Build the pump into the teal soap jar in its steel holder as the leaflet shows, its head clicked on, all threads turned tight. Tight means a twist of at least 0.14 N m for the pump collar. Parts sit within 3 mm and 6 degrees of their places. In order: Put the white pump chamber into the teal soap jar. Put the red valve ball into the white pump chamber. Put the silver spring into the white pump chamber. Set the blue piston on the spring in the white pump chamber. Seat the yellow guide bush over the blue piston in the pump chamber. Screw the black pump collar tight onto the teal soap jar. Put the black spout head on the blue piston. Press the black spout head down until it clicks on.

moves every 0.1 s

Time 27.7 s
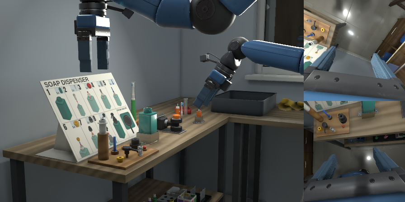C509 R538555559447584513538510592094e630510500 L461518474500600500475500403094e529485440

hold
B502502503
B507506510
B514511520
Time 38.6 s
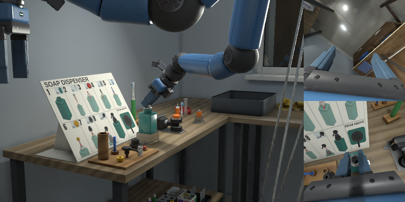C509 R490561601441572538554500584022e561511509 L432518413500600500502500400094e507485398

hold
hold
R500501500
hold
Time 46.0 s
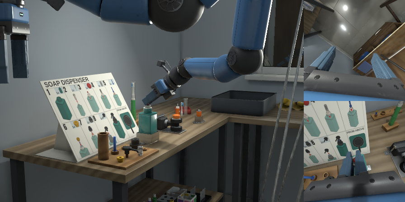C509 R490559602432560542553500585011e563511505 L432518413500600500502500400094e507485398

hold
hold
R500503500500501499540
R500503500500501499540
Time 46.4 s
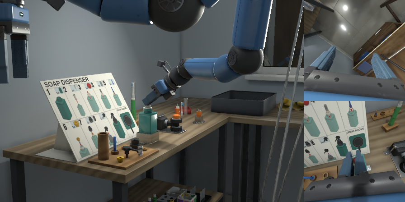C509 R490559602433560543554500584011e563512505 L432518413500600500502500400094e507485398

R501502500499500500540
R501502500499499500540
R500502500500500499540
R500503499500500499540
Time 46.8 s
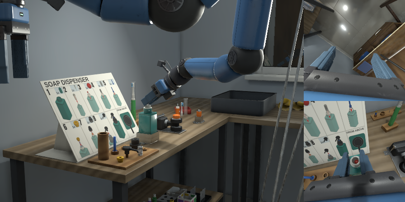C509 R490559602433560543554500584035e563512505 L432518413500600500502500400094e507485398

R500501500500500500521
hold
R501498500
R500491499500499500500
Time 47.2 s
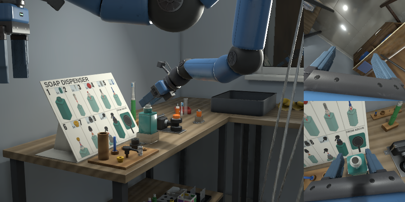C509 R490560602433560543554500584056e563512505 L432518413500600500502500400094e507485398

R500486496499497499500
R501491487499494498500
R501499476499491498500
R502506465499487498500
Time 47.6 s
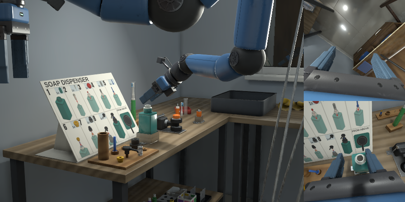C509 R490556596431562536546500589056e564512502 L432518413500600500502500400094e507485398

R502510458499485498500
R502513456499484497500
R502514457499483497500
R503515459499483497500
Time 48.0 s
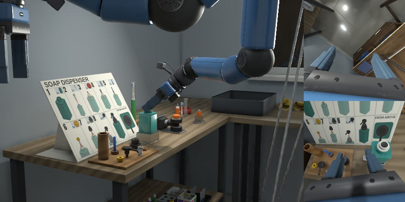C509 R491561579427566520526499597056e568512495 L432518413500600500502500400094e507485398

R503516461499484497500
R503518462499484497500
R503518463499484497500
R503519464500484497500
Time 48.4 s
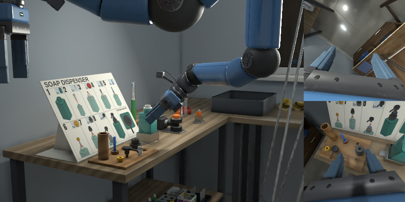C509 R493568562428569501501500600056e570512490 L432518413500600500502500400094e507485398

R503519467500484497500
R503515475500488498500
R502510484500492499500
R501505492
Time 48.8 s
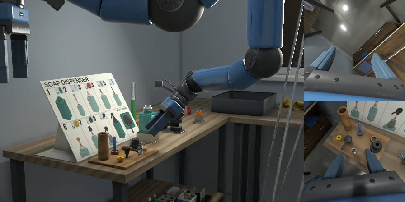C509 R494576548432572486480500598056e571512489 L432518413500600500502500400094e507485398

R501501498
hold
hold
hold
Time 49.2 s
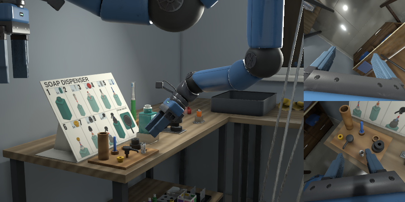C509 R494577547432572485479500598056e571512489 L432518413500600500502500400094e507485398

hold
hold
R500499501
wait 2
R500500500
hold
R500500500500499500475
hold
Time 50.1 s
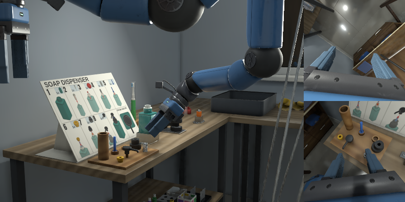C509 R494576548432572485478500598056e571512489 L432518413500600500502500400094e507485398

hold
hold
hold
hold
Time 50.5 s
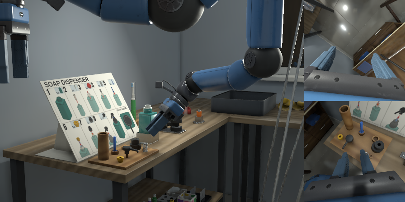C509 R494576548432572485478500598031e571512489 L432518413500600500502500400094e507485398

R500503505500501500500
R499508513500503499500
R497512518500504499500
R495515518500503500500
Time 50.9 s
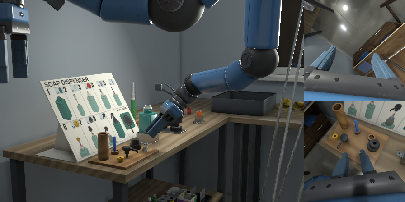C509 R493580552432572487482500598031e569513493 L432518413500600500502500400094e507485398

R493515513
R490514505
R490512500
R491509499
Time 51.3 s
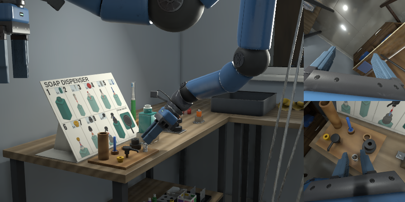C509 R489586556432572488483500599031e565512499 L432518413500600500502500400094e507485398

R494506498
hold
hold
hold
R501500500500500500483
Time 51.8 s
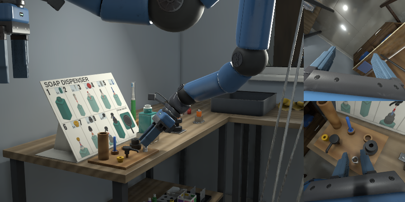C509 R488588555432572488483500599031e565512500 L432518413500600500502500400094e507485398

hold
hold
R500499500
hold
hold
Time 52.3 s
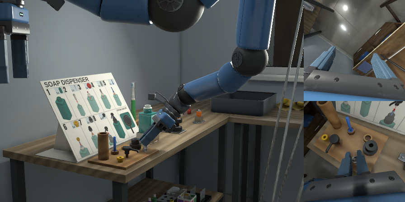C509 R488588555432572488483500599016e565512500 L432518413500600500502500400094e507485398

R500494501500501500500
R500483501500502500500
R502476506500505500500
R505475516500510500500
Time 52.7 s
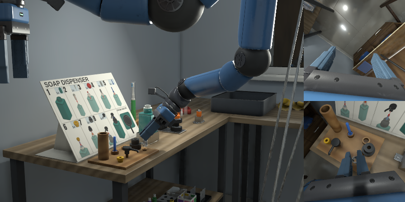C509 R488582557432572491487500599016e566512497 L432518413500600500502500400094e507485398

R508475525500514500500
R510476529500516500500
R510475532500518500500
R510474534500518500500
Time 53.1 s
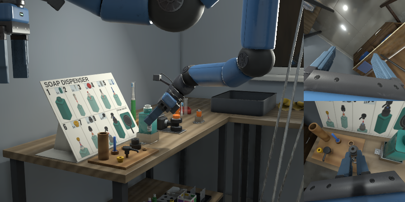C509 R492570569431572508511500599016e568512495 L432518413500600500502500400094e507485398

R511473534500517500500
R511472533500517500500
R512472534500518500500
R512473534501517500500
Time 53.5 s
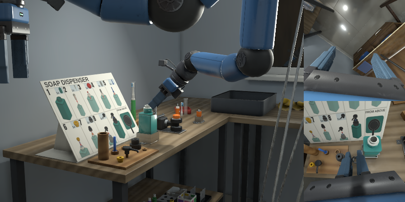C509 R497558585436572526538500593016e567512497 L432518413500600500502500400094e507485398

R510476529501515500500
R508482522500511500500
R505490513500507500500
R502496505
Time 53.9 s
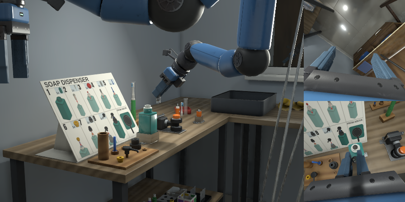C509 R501550595441572537553500585016e566512499 L432518413500600500502500400094e507485398

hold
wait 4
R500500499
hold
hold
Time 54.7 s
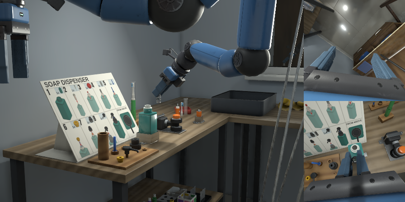C509 R500550595442572537554500584016e566512499 L432518413500600500502500400094e507485398

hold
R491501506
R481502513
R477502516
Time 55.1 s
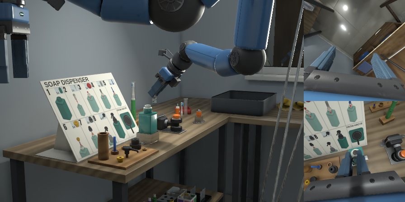C509 R496550597442572537554500584016e564512503 L432518413500600500502500400094e507485398

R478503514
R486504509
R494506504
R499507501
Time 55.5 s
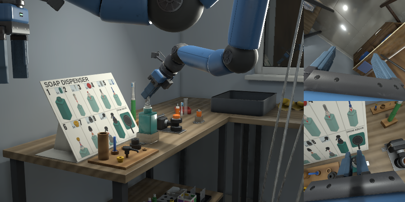C509 R489553602442572537554500584016e560511509 L432518413500600500502500400094e507485398

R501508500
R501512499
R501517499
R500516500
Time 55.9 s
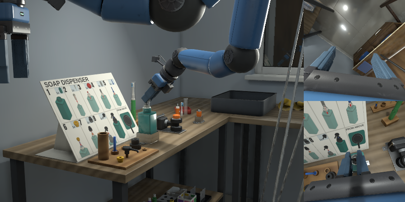C509 R490557601441572537554500584016e560511509 L432518412500600500502500400094e507485398

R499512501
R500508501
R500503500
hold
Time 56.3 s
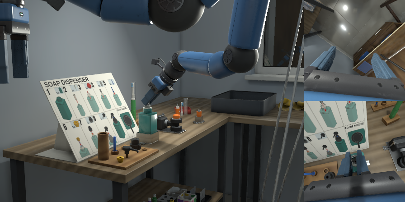C509 R490559602441572538554500584016e560511509 L432518413500600500502500400094e507485398

hold
R500503500500500500540
hold
hold
hold
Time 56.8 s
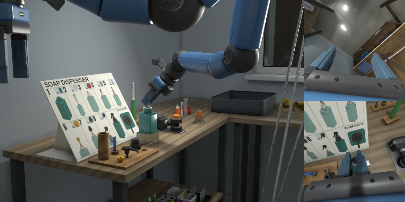C509 R490559602441572538554499584016e560511509 L432518413500600500502500400094e507485398

hold
hold
hold
hold
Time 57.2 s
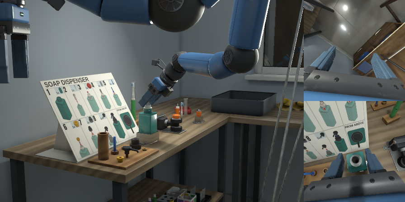C509 R490560602441572537554500584056e560511509 L432518413500600500502500400094e507485398

R500497500
R500490498
R499484495
R496489485
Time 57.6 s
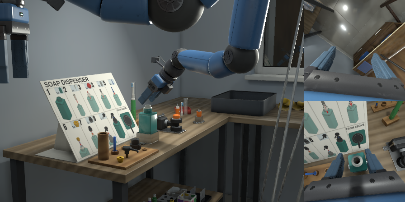C509 R489557601441572538554500584056e561511508 L432518413500600500502500400094e507485398

R491497474499498500500
R487502462500496500500
R484504454500495500500
R484508451500495500500
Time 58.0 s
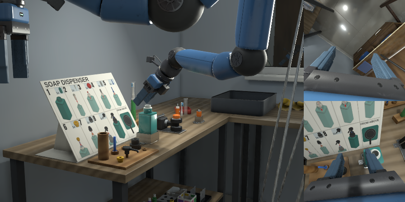C509 R484557585440572534550500587056e565512499 L432518413500600500502500400094e507485398

R484511451500495500500
R484515452500494500500
R485518454500493501500
R485521456500494501500
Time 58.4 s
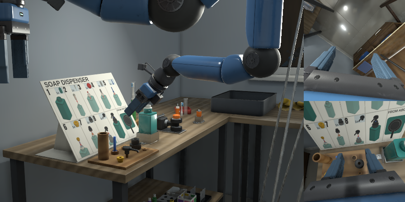C509 R477563563437572529542499591056e571512491 L432518413500600500502500400094e507485398

R486523459499494500500
R490520467499495500500
R494514478500497500500
R497507489500498500500
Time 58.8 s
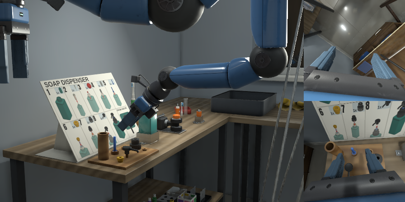C509 R472572549435572525536499593056e574512489 L432518413500600500502500400094e507485398

hold
hold
hold
hold
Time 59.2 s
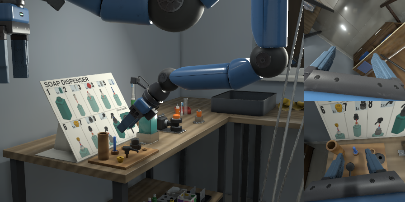C509 R472572548435572524535500594056e574512489 L432518413500600500502500400094e507485398

hold
R499499500
hold
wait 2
R492508503500500501466
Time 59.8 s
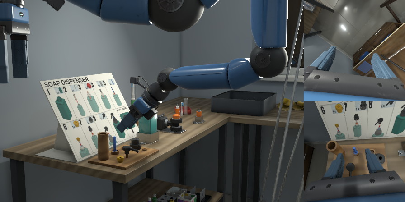C509 R472572548435572524535500594056e574512489 L432518413500600500502500400094e507485398

R484517506
R481521507
R482520507
R486515505
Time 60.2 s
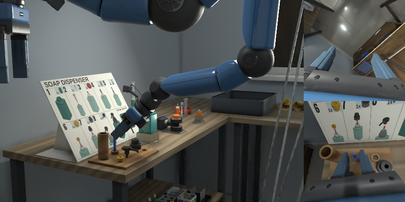C509 R464581551435572524535500594022e566512495 L432518413500600500502500400094e507485398

R491509503
R496504501
hold
hold
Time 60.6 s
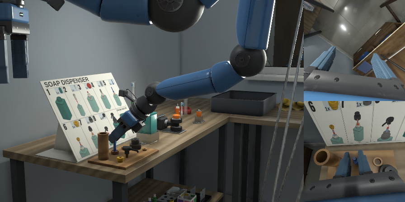C509 R462583552435572524535500594022e563512497 L432518413500600500502500400094e507485398

hold
R500500500500500500478
hold
hold
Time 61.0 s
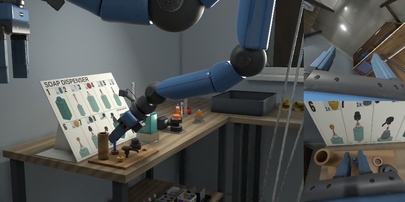C509 R462583552435572524535500594022e563512497 L432518413500600500502500400094e507485398

hold
hold
hold
R500498501
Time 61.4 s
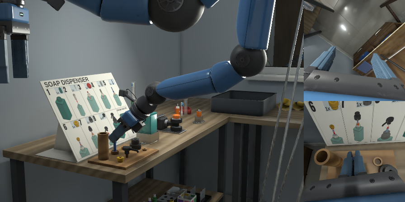C509 R462583551435572524535500594008e563512497 L432518413500600500502500400094e507485398

R500489501
R502480501
R508478506
R514480514500501500500
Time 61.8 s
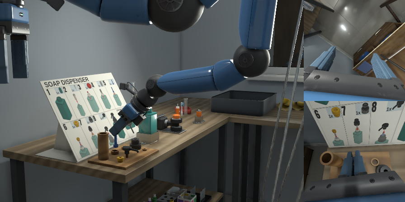C509 R463576553435572524535500594008e565512495 L432518413500600500502500400094e507485398

R522479522500503500500
R529478528500504500500
R531477531500505500500
R532476531500505500500
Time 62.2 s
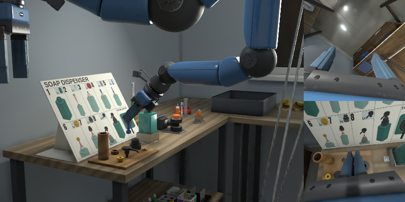C509 R475566565436572527540501592008e569513493 L432518413500600500502500400094e507485398

R532476531500505499500
R532476531501505499500
R531476532501505500500
R531477532500505500500
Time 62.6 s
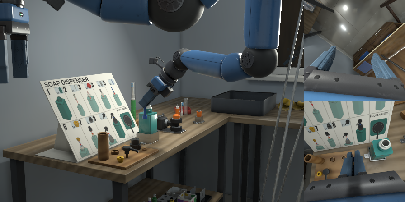C509 R489556578438572532546500589008e569513492 L432518413500600500502500400094e507485398

R531477531500505500500
R530478529500505500500
R523483523500504500500
R516488516500503499500
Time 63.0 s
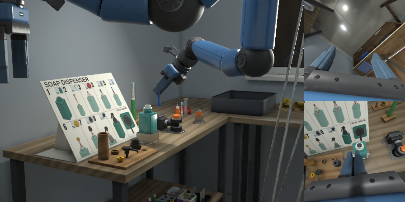C509 R502546591440572536552500585008e567512496 L432518413500600500502500400094e507485398

R508494507
R502498502
hold
hold
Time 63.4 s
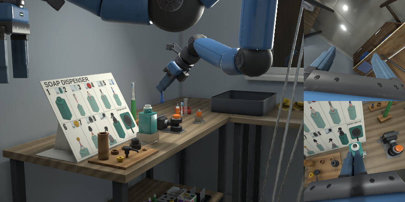C509 R504545593442572537554500584008e567512497 L432518413500600500502500400094e507485398

R489501507
R477501515
R472502519
R472503519
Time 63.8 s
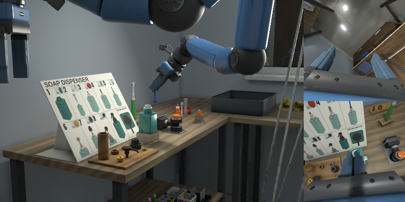C509 R495546598442572537554500584008e563512505 L432518413500600500502500400094e507485398

R481505512
R492507505
R499509500
R501510499
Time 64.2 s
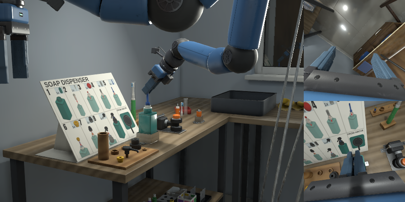C509 R490549602442572537553500584008e560511509 L432518413500600500502500400094e507485398

R501514499
R501517500
R500518500
R500517500
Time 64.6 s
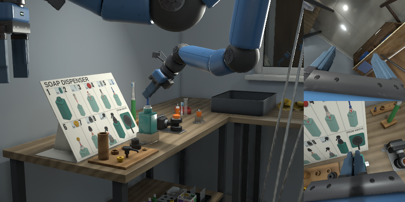C509 R490553602441571538554500584008e561511509 L433518412500600500502500400094e507485398

R500514500
hold
hold
hold
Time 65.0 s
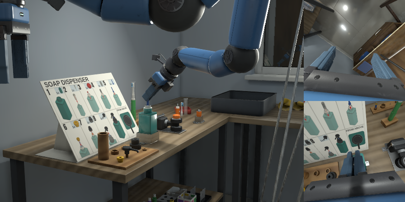C509 R490555602441571538554500584008e560511509 L432518413500600500502500400094e507485398

R501509499
R501512499
R501512499
hold
